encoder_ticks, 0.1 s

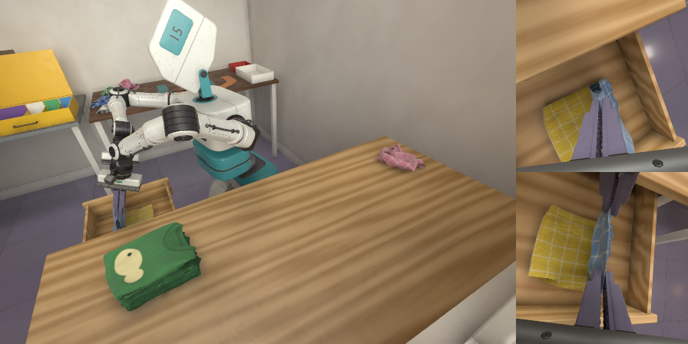R joints 103 34 -100 115 -106 65 6, 498 -48 816, 42 24 -87, 90 -23 37, 5. L joints 126 18 -128 102 -80 49 139, 528 65 812, 36 -10 -93, 82 -45 37, 3. Torso joints 195. Base. Camera 504 934 1450, -47 -66 -59, -78 62 -6
3218,2437,910,3351,848,2789,2118,5,3477,2258,588,3210,1135,2610,3625,3,195,0,0,2048

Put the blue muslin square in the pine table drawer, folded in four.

3198,2435,903,3377,835,2787,2150,7,3473,2264,577,3246,1125,2604,3650,0,195,0,0,2048
